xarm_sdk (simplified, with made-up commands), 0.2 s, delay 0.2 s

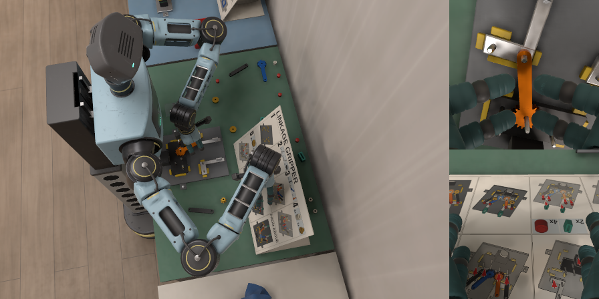R 402 -274 180, 0 0 -100, 0 100 0, 112, tips 19 -66 131, 19 66 131, -19 66 131, -19 -66 131. L 205 -36 44, 3 -2 -100, 29 -96 3, 13, tips 19 15 109, 19 -15 109, -19 -15 109, -19 15 109. Base. Camera 245 -604 1371, 5 36 -93, 98 -18 -2
right.set_servo_cartesian([402.5, -274.5, 180.3, 179.9, -0.1, -180.0])
right.set_gripper_position(850)
right.move_thumb(18.6, -65.9, 131.1)
right.move_index(18.6, 65.7, 131.2)
right.move_middle(-18.6, 65.7, 131.2)
right.move_ring(-18.6, -65.7, 131.2)
left.set_servo_cartesian([205.2, -35.8, 43.8, 178.4, -1.4, 17.1])
left.set_gripper_position(102)
left.move_thumb(18.6, 14.8, 108.8)
left.move_index(18.6, -14.8, 109.3)
left.move_middle(-18.6, -15.0, 109.0)
left.move_ring(-18.6, 14.7, 108.6)
base.move(0.0, 0.0, 0.0)

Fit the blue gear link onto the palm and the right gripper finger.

right.set_servo_cartesian([402.5, -274.2, 180.3, 180.0, -0.1, -180.0])
left.set_servo_cartesian([289.4, 31.4, 48.4, 179.0, -1.0, -11.2])
left.set_gripper_position(104)
left.move_thumb(18.6, 14.9, 108.9)
left.move_index(18.6, -15.0, 109.4)
left.move_middle(-18.6, -14.4, 109.3)
left.move_ring(-18.6, 14.4, 108.3)
base.move(0.1, 0.1, 0.0)
